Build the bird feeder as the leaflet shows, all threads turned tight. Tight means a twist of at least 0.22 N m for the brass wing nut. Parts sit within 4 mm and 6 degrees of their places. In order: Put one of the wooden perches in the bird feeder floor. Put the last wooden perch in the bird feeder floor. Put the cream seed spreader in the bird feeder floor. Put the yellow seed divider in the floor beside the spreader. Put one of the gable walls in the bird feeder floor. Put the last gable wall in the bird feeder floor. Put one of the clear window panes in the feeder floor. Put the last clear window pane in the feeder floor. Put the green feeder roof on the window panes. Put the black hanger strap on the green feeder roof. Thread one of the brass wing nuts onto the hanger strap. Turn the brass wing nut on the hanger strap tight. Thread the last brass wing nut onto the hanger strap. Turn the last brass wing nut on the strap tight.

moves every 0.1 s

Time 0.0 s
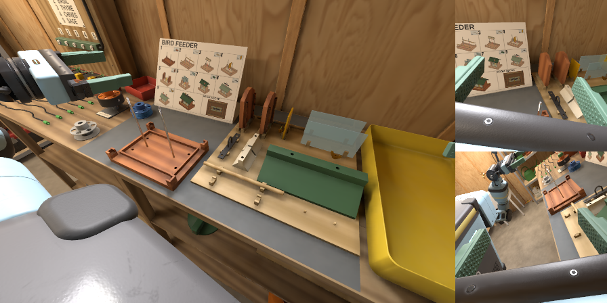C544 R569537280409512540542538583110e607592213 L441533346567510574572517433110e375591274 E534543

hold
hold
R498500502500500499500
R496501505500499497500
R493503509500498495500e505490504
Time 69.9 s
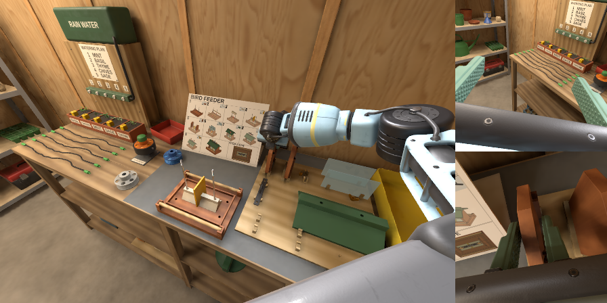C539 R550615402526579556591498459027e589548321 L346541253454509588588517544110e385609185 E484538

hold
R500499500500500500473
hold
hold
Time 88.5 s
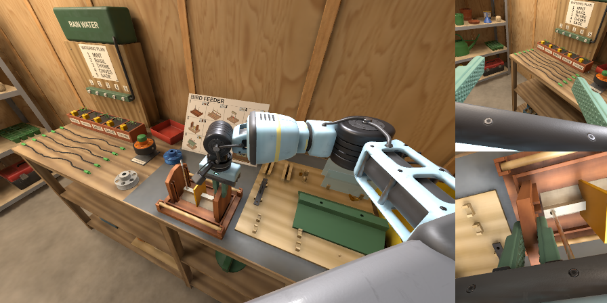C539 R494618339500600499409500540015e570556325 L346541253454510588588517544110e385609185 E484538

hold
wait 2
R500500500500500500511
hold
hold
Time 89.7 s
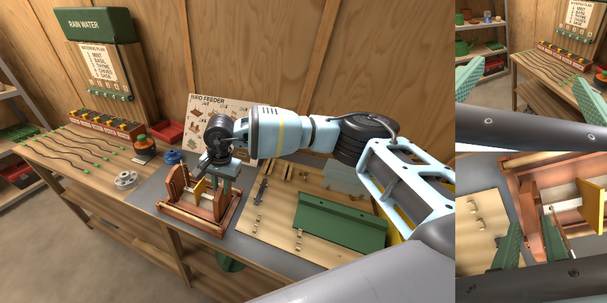C539 R495614339500600499409500541026e570553325 L346541253454509588588517544110e385609185 E484538

R521472502499508503500
R532479504498512504500
R541488505497515505500
R544494506498517506500
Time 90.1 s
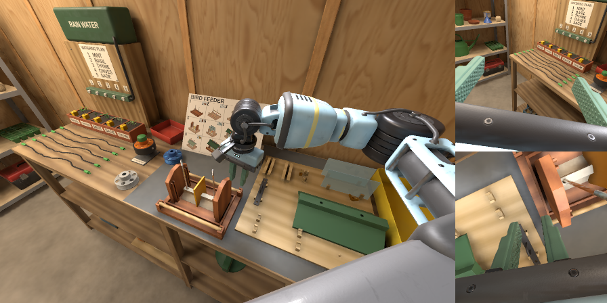C539 R510604341493600497419496558026e585550322 L346541253454509588588517544110e385609185 E484538

R544495505498517506500
R545497505497517505500
R545499507497517505500
R545502507498517505500
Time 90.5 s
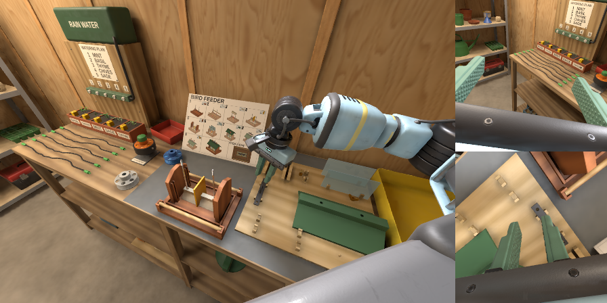C539 R529603344484599497437492577026e605552313 L346541253454509588588517544110e385609185 E484538

R546503508498517506500e539500471
R547505508498517506500e536499470
R547507509498517505500
R547509509498517505500
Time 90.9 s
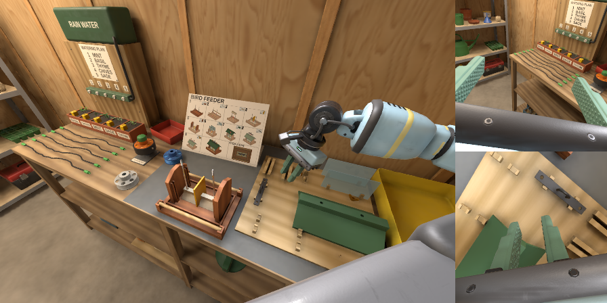C539 R547605347476597499457490590026e621552300 L346541253454509588588517544110e385609185 E484538

R546507511498517506500
R546507512498517506500
R546507513498517505497
R545507514498517505497
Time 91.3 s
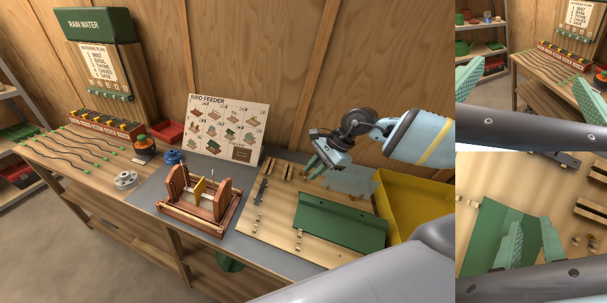C539 R570609353467594504486491599023e631553288 L346541253454509588588517544110e385609185 E484538

R545506515498517505500
R545506516498517506500
R545506517498517506500
R545506518498517505500
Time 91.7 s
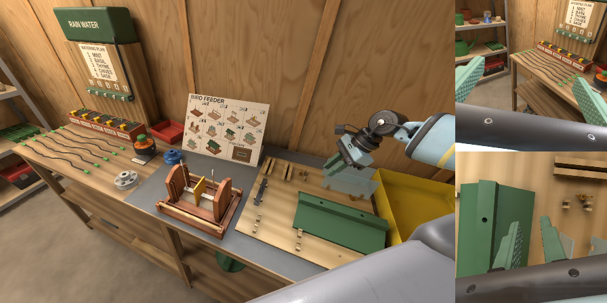C539 R590611360461591510513494599023e635553282 L346541253454509588588517544110e385609185 E484538

R544506517498517505497
R542505516498516505500
R539505514498514504500
R529504511499511503500
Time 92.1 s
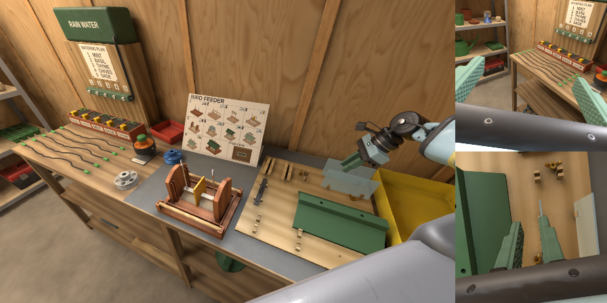C539 R607614367457589517535499594020e635553281 L346541253454509588588517544110e385609185 E484538

R520503508499508502500
R510501504500504501500
hold
R500500500
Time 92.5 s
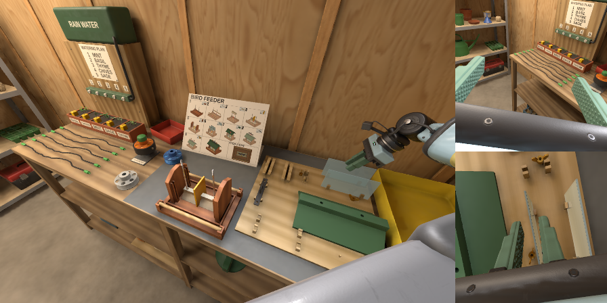C539 R611614368457588519540500592020e635554282 L346541253454509588588517544110e385609185 E484538

R500500500500500500500
R499501500
R496508501
R493516502
R491522503
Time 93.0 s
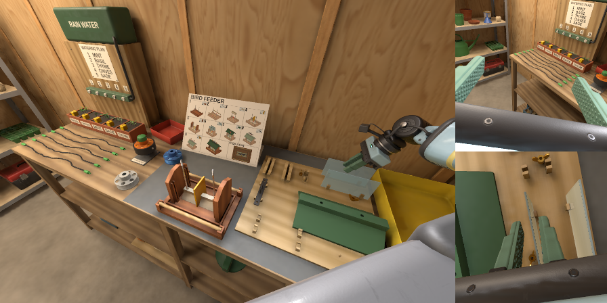C539 R610617369457588519540500592020e634555282 L346541253454509588588517544110e385609185 E484538

R491523503e495503509
R493521503500501500500
R495515503
R498511500
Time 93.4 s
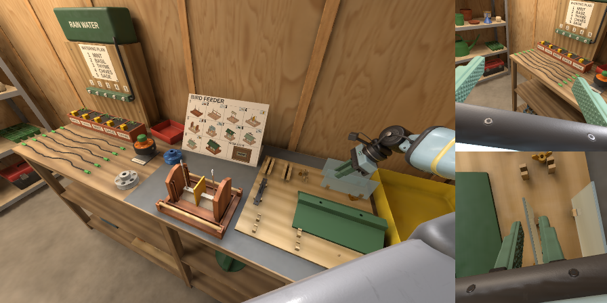C539 R606627370457588519540500591020e632557286 L346541254454509588588517544110e385609185 E484538

hold
hold
R500499500500500500479
hold
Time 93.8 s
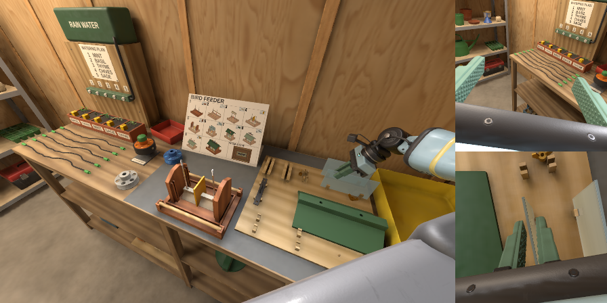C539 R606627370457588519540500591007e632557286 L346541254454509588588517544110e385609185 E484538

R500500500
hold
hold
hold
R500489500
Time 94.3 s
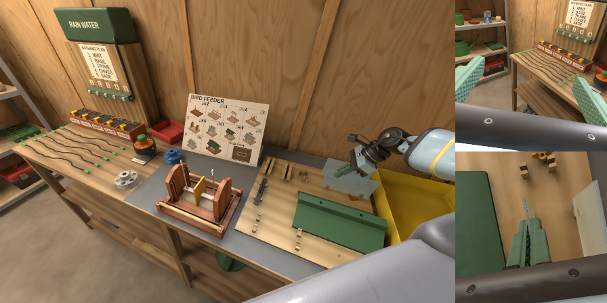C539 R606627370457588519540500591002e632557286 L346541254454509588588517544110e385609185 E484538

R498477500
R488471500
R474471500
R459477502
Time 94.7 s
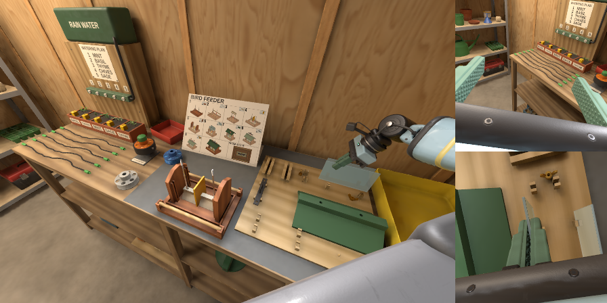C539 R598615370457588519541500591002e633554284 L346541254454509588588517544110e385609185 E484538

R450484502
R446487501
R447487501
R446488501
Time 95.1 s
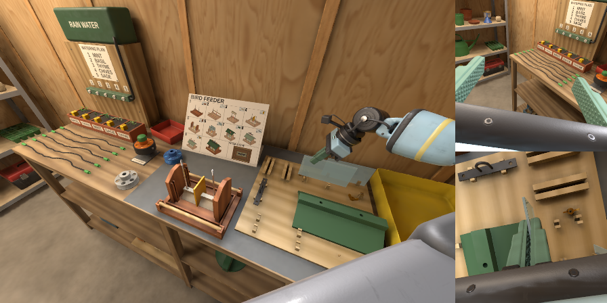C539 R575609371457588519541500591002e630554289 L346541254454509588588517544110e385609185 E484538

R446488501e486496520
R446488501
R447489500
R446489499
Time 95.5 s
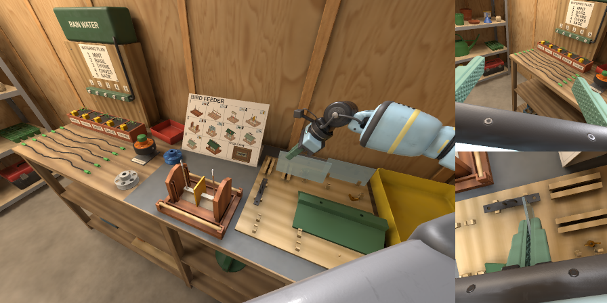C539 R552604371457588519541500591002e623553298 L346541253454509588588517544110e385609185 E484538

R446489500
R446489500
R446490499e472494524
R446490498
